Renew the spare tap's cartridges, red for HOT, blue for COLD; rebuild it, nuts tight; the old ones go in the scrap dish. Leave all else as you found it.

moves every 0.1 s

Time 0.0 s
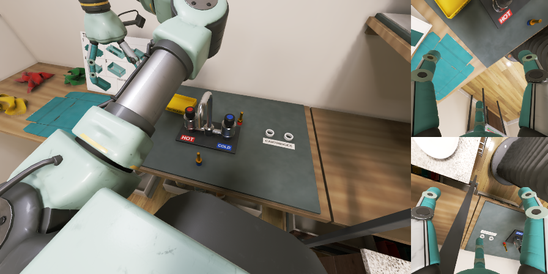C550 R605567260500600500410500544142t500418647i571541647m429541647e643537209 L439562365500600500590500456142t500582647i571459647m429459647e498523334 E527550

R499499499t500501500i499500500m501500500 L499499499t500499500i499500500m501500500
R497501498t500509500i492496500m508496500 Lt500491500i492505500m508505500
R493505496t500512500i490494500m510494500 Lt500488500i490506500m510506500
R489510493t500511500i491494500m509494500 Lt500489500i490506500m510506500
R485515490t500508499i491495499m509495499 Lt500492500i491505500m509505500
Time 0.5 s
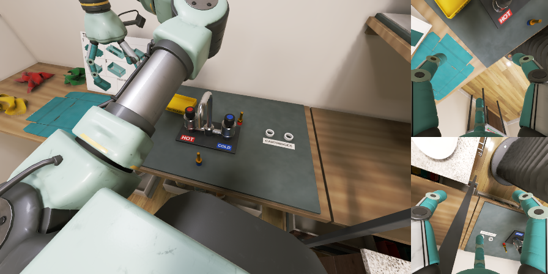C550 R604568259500600500410500544125t500430647i561535647m439535647e643538209 L439562365500600500590500456125t500570647i561465647m439465647e498523334 E527550

R484516490t500506500i491495500m509495500 Lt500494500i490506500m510506500
R486514491t500505500i491495500m509495500 Lt500495500i490506500m510506500
R490509494t500506500i490494500m510494500 Lt500495500i490505500m510505500
Rt500507500i490494500m510494500 Lt500493500i490506500m510506500
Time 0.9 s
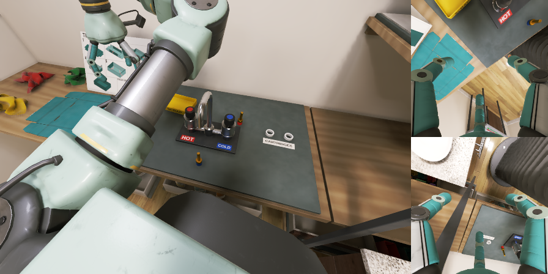C550 R600573256501600500410500544106t500436647i552530647m448530647e644541209 L439562365500600500590500456104t500564647i551471647m449471647e498523334 E527550

Rt500508500i490494500m510494500 Lt500492500i490506500m510506500
R498499499t500508500i490494500m510494500 Lt500492500i490506500m510506500
R498499499t500508500i490494500m510494500 Lt500491500i490506500m510506500
Rt500508500i496497500m504497500 Lt500491500i496502500m504502500
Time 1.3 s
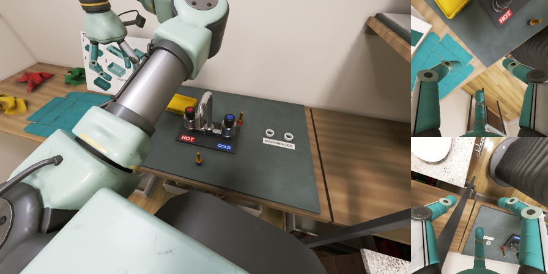C550 R599574256500600500410500544078t500447647i538522647m462522647e644541209 L439562365500600500590500456077t500553647i538478647m462478647e498523334 E527550

Rt500508500i496498500m504498500 Lt500492500i496502500m504502500
Rt500511500 Lt500493500i499501500m501501500
R498498499t500508499i487493497m513493497 L497498499t500492498i486508496m514508496
R497498499t500503500i499499500m501499500 Lt500496500i499501500m501501500
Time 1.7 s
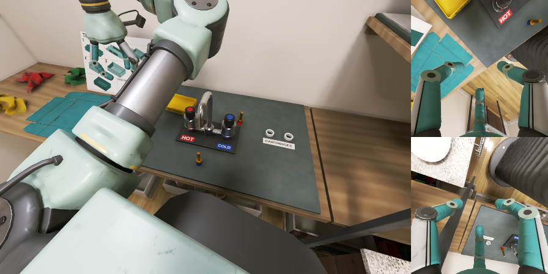C550 R599574256500600500410500544062t500459647i532519646m468519646e644541209 L439562365500600500590500456062t500543647i532481646m468481646e498523334 E527550

Rt500507499i493496498m507496498 Lt500494499i494503499m506503499
Rt500501500i505503501m495503501 Lt500498500i506497501m494497501
Lt500499500
hold
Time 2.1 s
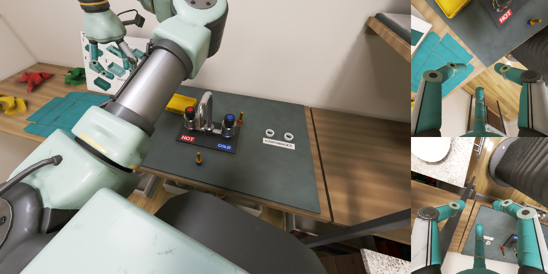C550 R598574256500600500410500544059t500462646i532518646m468518646e644541210 L439561365500600500590500456059t500539646i532482646m468482646e498522334 E527550

hold
B500501501
B501508504
B502520510
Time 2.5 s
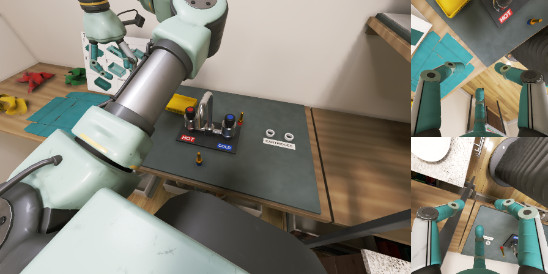C550 R598574256500600500410500544062t500461646i534519647m466519647e643541211 L439561365500600500590500456062t500539646i534481646m466481646e497522334 E527550

B503535516
B504547522
R491496504 B505556527
B505561530
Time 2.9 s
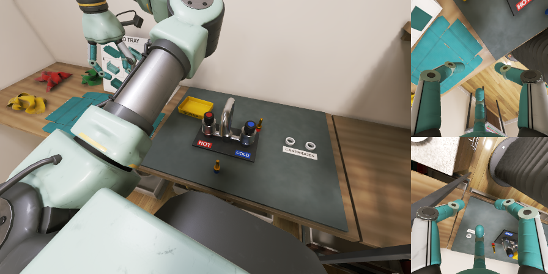C550 R597574257500600500410500544062t500461646i534519647m466519647e642541213 L437562366500600500590500456062t500539646i534481646m466481646e495523335 E527550

B505564531
L503496495 B504562529
B504556527
B503547523
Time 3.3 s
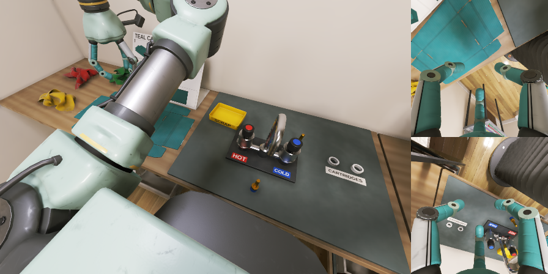C550 R599574255501600500410501544062t500461646i534519647m466519647e645541209 L439562365500600500590500456062t500539646i534481646m466481646e499522333 E527550

B503536518
B502523511
hold
hold
